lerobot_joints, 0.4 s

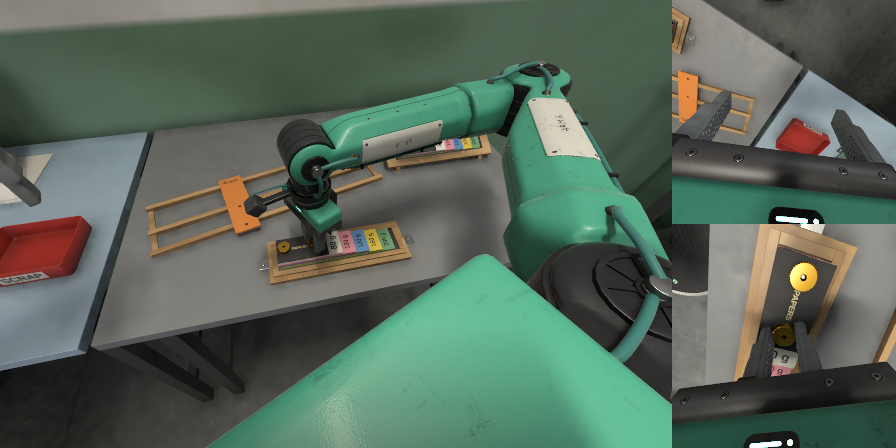R joints 86 53 -91 131 -94 88 -17, 426 -200 56, 0 0 -100, 100 8 0, 23. L joints 116 41 -84 112 -62 103 -104, 462 152 319, 0 0 -100, 0 100 0, 110. Torso joints 556. Base. Camera 118 -43 522, 53 -36 -77, -56 -83 0
{"right_j1.pos": 86.1, "right_j2.pos": 53.1, "right_j3.pos": -91.1, "right_j4.pos": 130.8, "right_j5.pos": -94.5, "right_j6.pos": 88.1, "right_j7.pos": -16.7, "right_grip.pos": 21, "left_j1.pos": 116.1, "left_j2.pos": 40.7, "left_j3.pos": -84.1, "left_j4.pos": 112.5, "left_j5.pos": -62.5, "left_j6.pos": 102.8, "left_j7.pos": -104.0, "left_grip.pos": 100, "t1.pos": 556.3, "forward.pos": 0.0, "left.pos": 0.0, "turn_left.pos": 0.0}

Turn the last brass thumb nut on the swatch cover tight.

{"right_j1.pos": 86.6, "right_j2.pos": 53.0, "right_j3.pos": -90.6, "right_j4.pos": 130.7, "right_j5.pos": -93.6, "right_j6.pos": 89.1, "right_j7.pos": 34.4, "right_grip.pos": 0, "left_j1.pos": 116.6, "left_j2.pos": 40.5, "left_j3.pos": -83.8, "left_j4.pos": 111.9, "left_j5.pos": -62.0, "left_j6.pos": 103.4, "left_j7.pos": -104.1, "left_grip.pos": 100, "t1.pos": 550.6, "forward.pos": 0.0, "left.pos": 0.0, "turn_left.pos": 0.0}
